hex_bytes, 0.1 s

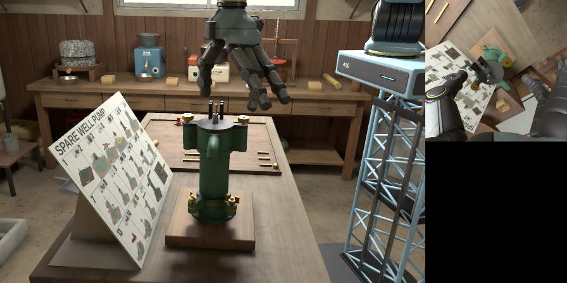R 38 189 742, 0 100 1, 69 0 -73, 118, tips 0 -74 176, 30 125 157, 0 67 178, -30 124 157. Base. Camera 1392, 1 37 93, 100 -2 0

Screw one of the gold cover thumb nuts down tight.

7E381D7F680280362A53980081F8038008008008007D57FD800800800800800800
